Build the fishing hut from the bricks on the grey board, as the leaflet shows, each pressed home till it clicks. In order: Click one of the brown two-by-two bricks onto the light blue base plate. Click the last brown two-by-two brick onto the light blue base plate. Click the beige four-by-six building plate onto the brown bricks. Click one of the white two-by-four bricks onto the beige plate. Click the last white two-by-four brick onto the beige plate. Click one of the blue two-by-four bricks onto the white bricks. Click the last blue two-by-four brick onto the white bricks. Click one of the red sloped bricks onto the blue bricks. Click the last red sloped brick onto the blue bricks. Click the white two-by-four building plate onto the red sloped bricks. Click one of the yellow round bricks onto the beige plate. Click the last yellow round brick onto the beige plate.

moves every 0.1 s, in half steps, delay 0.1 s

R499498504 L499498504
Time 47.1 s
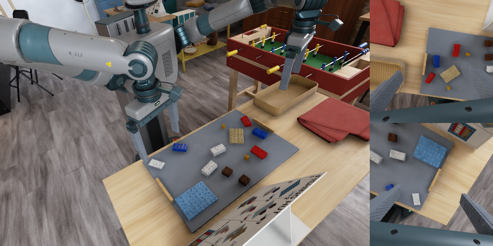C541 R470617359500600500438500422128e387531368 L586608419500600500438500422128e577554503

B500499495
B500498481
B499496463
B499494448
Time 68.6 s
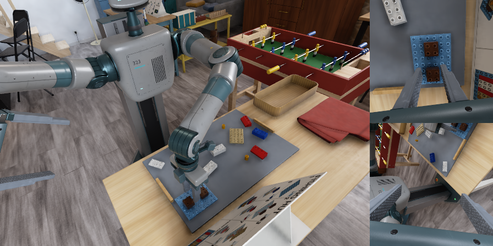C541 R413591337536567564461574445128e347553368 L489672347500600500562500422041e528586422

L611466614500464500500
L612476620502468501500
L608484625502470501500
L605488627502472501500
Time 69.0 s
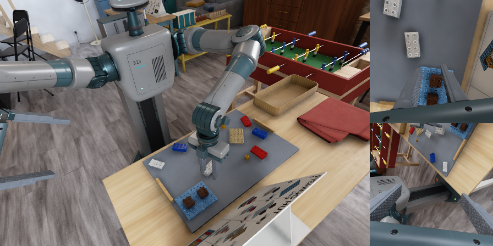C541 R413591337536567564461574445128e347553368 L508665366500600499578499438041e549575434

L602494632502472501500
L597496634502472501513e599474608
L594502638502472501500e591478612
L589506640502470501512e585482616
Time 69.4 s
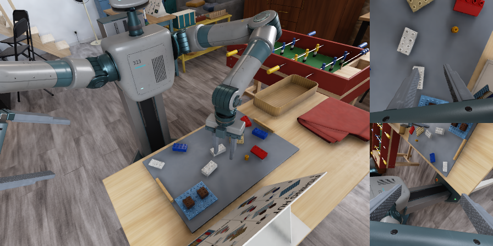C541 R413591337536567564461574445128e347553368 L524664386500600499587499451054e567569452

L584512643502470501500e582490622
L579516644502468501512e575498624
L570526639502464501500e566506619
L561530628502464501500e555512607
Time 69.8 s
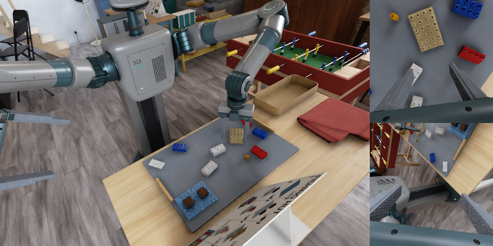C541 R413591337536567564461574445128e347553368 L538666409500600499594499467078e581566472

L545536600502470501500
L529536568502480501500
L515528538
hold
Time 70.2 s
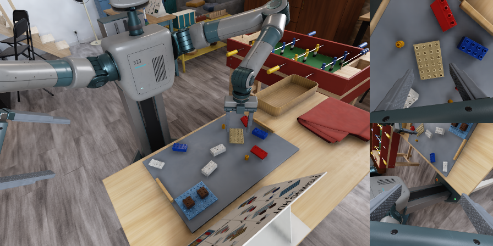C541 R413591337536567564461574445128e347553368 L545672424500600499598500482078e589569488

hold
hold
hold
L496508507
L493518508
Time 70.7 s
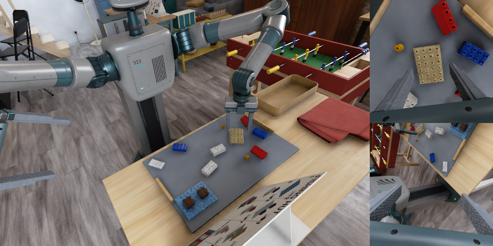C541 R413591337536567564461574445128e347553368 L545673425500600500599500483078e589570489

L493540508
L496552505
L499546504
L501530503
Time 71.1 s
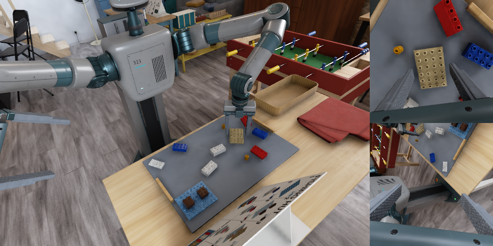C541 R413591337536568564461574445128e347553368 L544679426500600500599500483078e590573487

L501512503
hold
hold
L499500502500500500486
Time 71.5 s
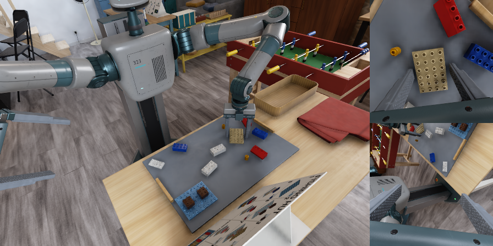C541 R413591337536568564461574445128e347553368 L544682426500600500599500483078e590575486

hold
hold
L501498503500500500497
hold
L501498503500500500490
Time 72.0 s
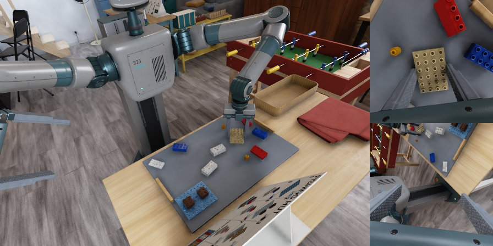C541 R413591337536567564461574445128e347553368 L544682426500600500599500483064e590576486

L499500502500500500490
hold
L499502502
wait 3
L496480499500506500500e495484496
L489456488500512500500e488470490
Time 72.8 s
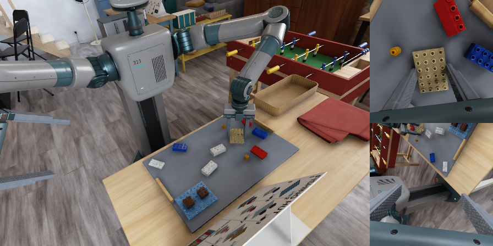C541 R413591337536568564461574445128e347553368 L544682426500600500599500483063e590576486

L469436457498524499500e475460465
L449430428500534500500e459462431
L429440398500538500500e443472399
L416450378500538500500e430482380
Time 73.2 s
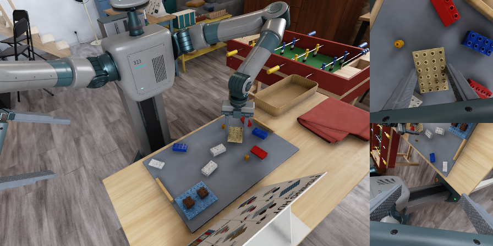C541 R413591337536568564461574445128e347553368 L542676422500600500597500475063e587570482

L410464370500536500500e422494373
L407472367497534501500e414506373
L405482368497532501500e410514378
L405486366497532501500
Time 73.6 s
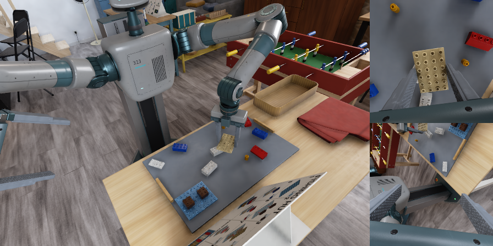C541 R413591337536568564461574445128e347553368 L527668400500600501588500453063e575568462

L403492366497532501500
L406498364498532499500
L406502364496532499500
L407508367498534499500
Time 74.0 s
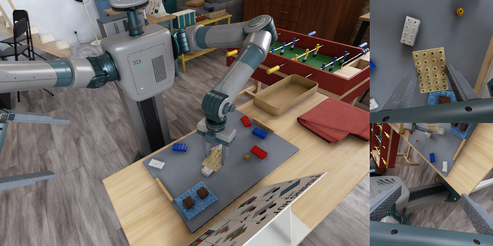C541 R413591337536568564461574445128e347553368 L512666378500600501578501438063e559572443

L412516372497538501500
L419524383496540501500
L439534412496532501500
L459536441496522499500
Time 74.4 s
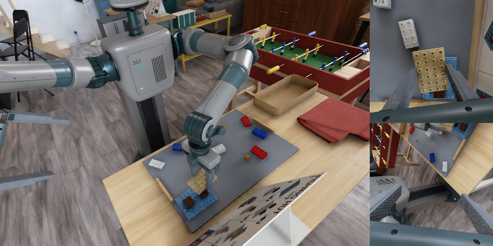C541 R413591337536568564461574445128e347553368 L497669356499600502564502423063e539581427

L482526471496512499500
L493514487
L501504498
hold
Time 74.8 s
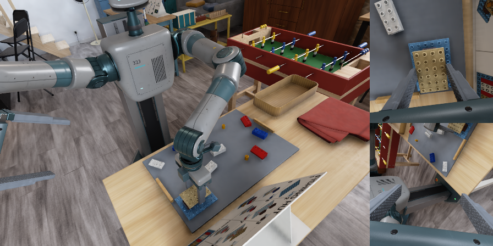C541 R413591337536568564461574445128e347553368 L492673348500600500556500417063e531587423

hold
hold
L501502503
L501504503
L501506503
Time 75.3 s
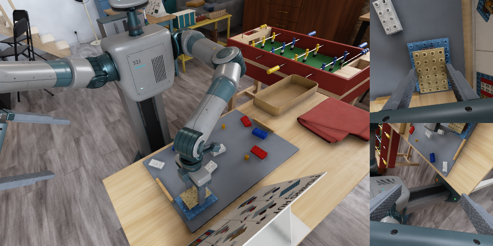C541 R413591337536567564461574445128e347553368 L492674348500600500556500417063e531587423

L501508503
L501514503
L501520504
L501530504
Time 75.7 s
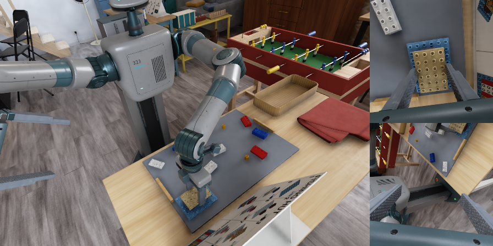C541 R413591337536568564461574445128e347553368 L492675348500600500556500417063e530588422

L501538504
L501538504
L501530504
L501512504
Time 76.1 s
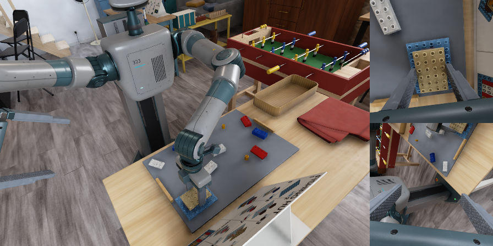C541 R413591337536568564461574445128e348553368 L492676348500600499556499417063e530589422

L501492504
L501486504
hold
L499486504
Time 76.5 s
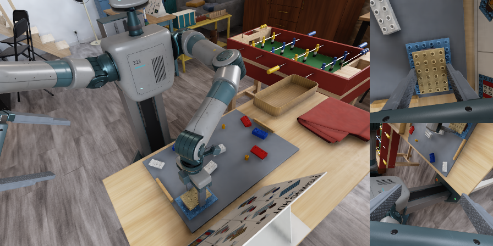C541 R413591336536567564461574445128e348553368 L492677348500600500556500417063e531589422

R498496506500500500500
hold
hold
L501504503
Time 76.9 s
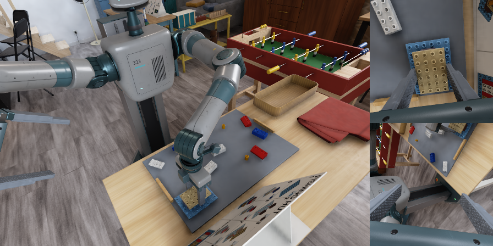C541 R413591337536567564461574445128e347553368 L492675348500600500556500417063e531588423

L501510503500500500510
hold
hold
R501498504
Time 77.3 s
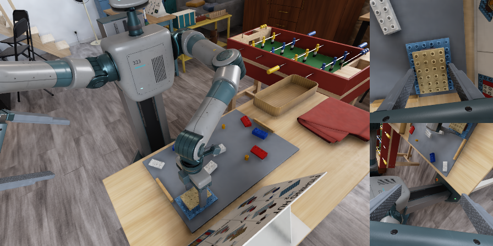C541 R413591337536567565461574445128e347553368 L492677348500600500556500417073e530589422

L501496504500502500500
L500480506500508500500e494490498
L503462509500520500500e501474504
L511454524500544500500e521470513
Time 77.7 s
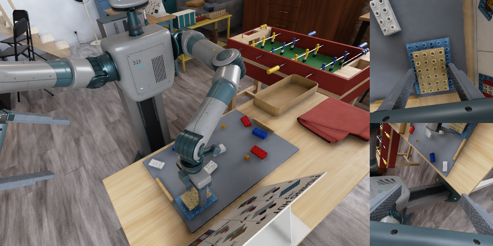C541 R413591337536567565461574445128e347553368 L492676348500600500554500416073e530589422

L521456546500570500500
L534466571500590500500
L542474588500600500503
L548486601500602500500
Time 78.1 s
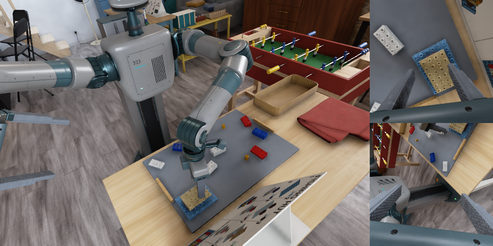C541 R413591337536567565461574445128e347553368 L496669355500600500519500402073e537583426

L550496608502602501500
L549506605502602501500
L545516598502600501500e576510553
L535524576502588501500e557516540
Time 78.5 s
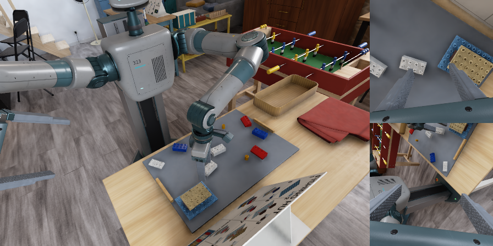C541 R413591337536567565461574445128e347553368 L504669372500600499462499407076e553581436

L525530554502570501503e536518526
L513522533502544501500e519518512
L507512517
hold
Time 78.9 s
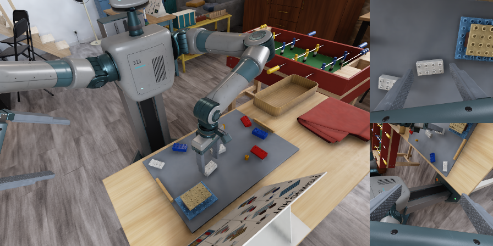C541 R413591337536567565461574445128e347553368 L507673380500600500431500428079e562583442

L501500504
hold
L501500504500500500500
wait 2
L501510503
L499524502
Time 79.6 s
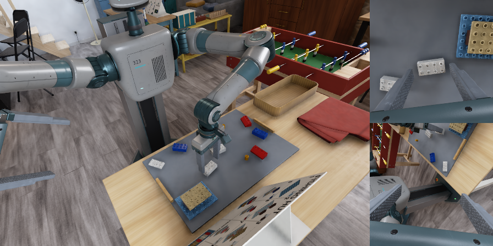C541 R413591337536567565461574445128e347553368 L508673381500600500430500429079e562583443

L499536502
L499538502
L501528503
L501518503
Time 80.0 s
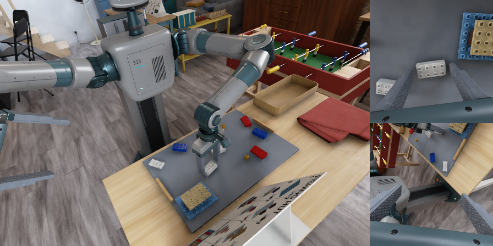C541 R413591337536567565461574445128e347553368 L508678381500600500430500429079e562586442

hold
hold
L499500502
L499500502500500500471
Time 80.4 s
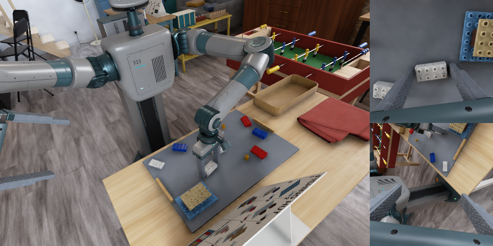C541 R413591337536567565461574445128e347553368 L508681381500600500430500429079e562588442

hold
hold
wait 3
L500476500500502500500
L498454493500504500500
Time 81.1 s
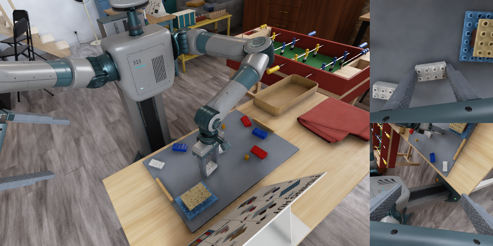C541 R413591337536567565461574445128e347553368 L508681381500600500430500429063e562588442

L489428467500508500500
L480420437500512500500
L468428400500516500500
L463446376498518499500
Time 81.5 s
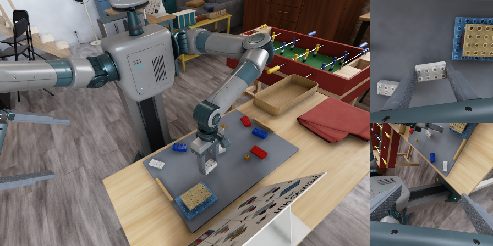C541 R413591337536567565461574445128e347553368 L506672376500600500427500432063e559584440

L460476366498520499500
L461500375498520499500
L471520405496516499500
L481530440496510499500
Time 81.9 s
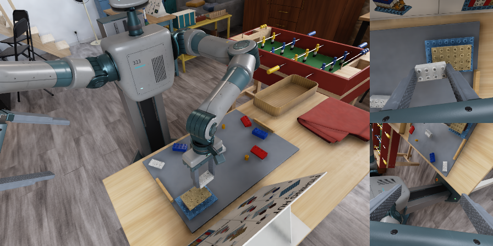C541 R413591337536567565461574445128e347553368 L501666358499600501421500439063e542586428

L490526470496506499500
hold
hold
hold
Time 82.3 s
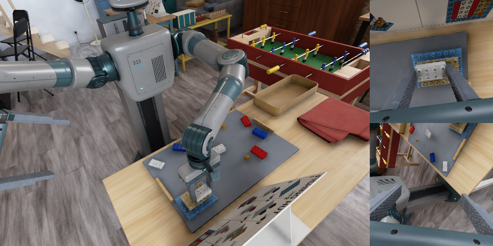C541 R413591337536567565461574445128e347553368 L498670347500600500417500444063e534590424

hold
L501502503
L501504503
L501506503
L501508503
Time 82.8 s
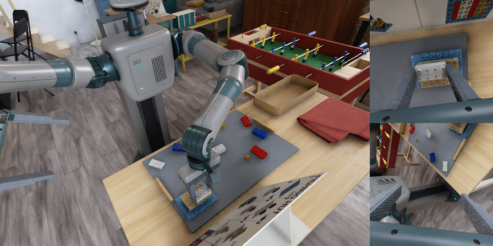C541 R413591337536567565461574445128e347553368 L498671347500600500417500444063e534591424

L501514503
L499520502
L499528502
L499536502
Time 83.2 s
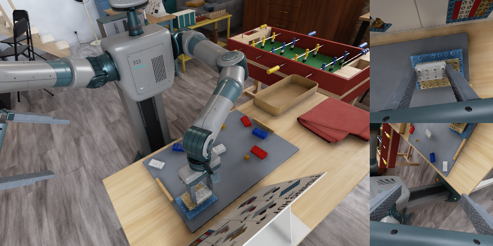C541 R413591337536567564461574445128e347553368 L498672347500600500417500444063e534592424

hold
L501528504
L501512504
L501494504
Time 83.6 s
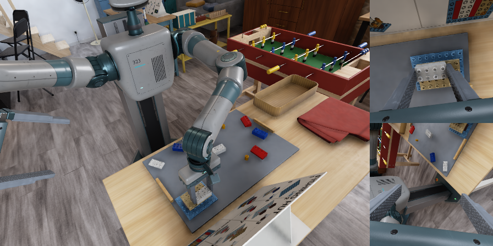C541 R413591337536567564461574445128e348553368 L498673347500600500417500444063e533593423

L499492504
L499490504
hold
hold
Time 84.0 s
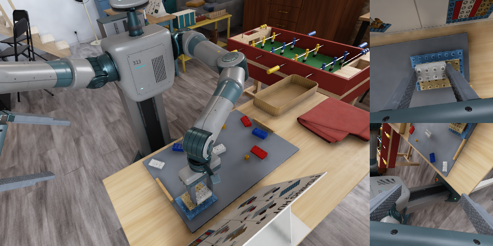C541 R413591336536567565461574445128e348553368 L498673347500600500417500444063e534592424

hold
hold
L501502503
L501504503500500500510
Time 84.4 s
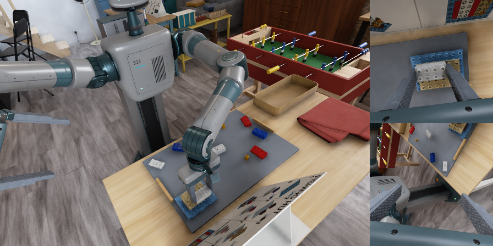C541 R413591337536567565461574445128e347553368 L498672347500600500417500444063e534592424

L501504503
hold
hold
L501496504
L501474504
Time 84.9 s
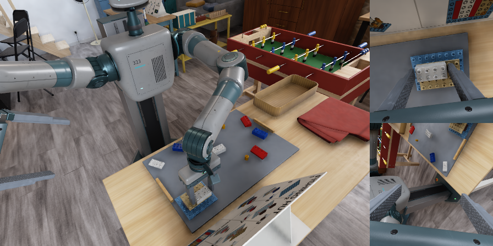C541 R413591337536567565461574445128e347553368 L498673347500600500417500444073e534592424

L502446507e496464501
L510418528500502500500e521446515
L522408557500504500500e551432532
L538424600500506500500
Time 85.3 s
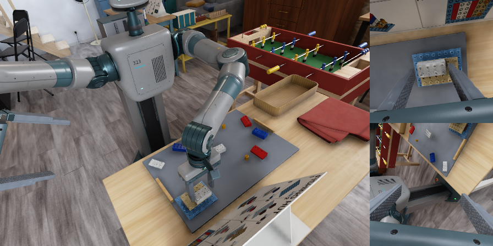C541 R413591337536567565461574445128e347553368 L498667348500600500417500444073e535587424

R503496505 L551450633500508500503
L561480655500510500500
L564500666502510501500
L563516668502510501500
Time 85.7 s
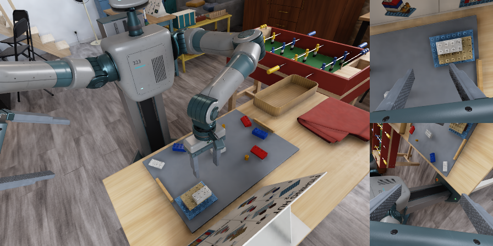C541 R413591337536567565461574445128e347553368 L505657366501600499415500447076e552577436

L560530665504510501500
L557550654504510501500e596518597
L550568637504510501503e579530583
L536574601
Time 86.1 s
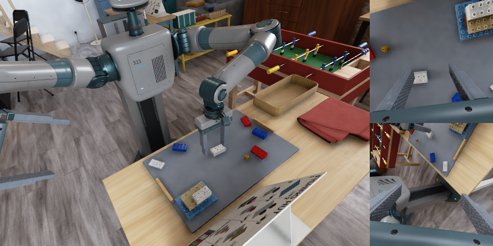C541 R413591337536567565461574445128e347553368 L514660388501600499412500452076e571577453

L522570565502504501500
L511546533
hold
hold
